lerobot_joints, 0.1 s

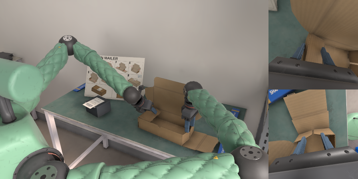R joints 103 45 -101 103 -82 86 -45, 781 -205 75, 0 0 -100, -98 -21 0, 50. L joints 115 31 -118 122 57 -70 116, 746 43 72, 65 2 -76, 21 -97 16, 55. Torso joints 465. Camera -15 -739 770, 57 69 -45, 76 -65 -4
{"right_j1.pos": 102.5, "right_j2.pos": 45.4, "right_j3.pos": -100.6, "right_j4.pos": 103.4, "right_j5.pos": -82.4, "right_j6.pos": 86.0, "right_j7.pos": -45.2, "right_grip.pos": 46, "left_j1.pos": 115.2, "left_j2.pos": 31.2, "left_j3.pos": -118.1, "left_j4.pos": 122.2, "left_j5.pos": 57.0, "left_j6.pos": -69.8, "left_j7.pos": 116.0, "left_grip.pos": 50, "t1.pos": 464.6}

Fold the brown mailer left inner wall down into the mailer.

{"right_j1.pos": 102.2, "right_j2.pos": 45.4, "right_j3.pos": -100.8, "right_j4.pos": 103.4, "right_j5.pos": -82.7, "right_j6.pos": 85.7, "right_j7.pos": -45.1, "right_grip.pos": 46, "left_j1.pos": 116.1, "left_j2.pos": 27.9, "left_j3.pos": -119.9, "left_j4.pos": 120.8, "left_j5.pos": 60.0, "left_j6.pos": -73.4, "left_j7.pos": 112.8, "left_grip.pos": 45, "t1.pos": 465.3}
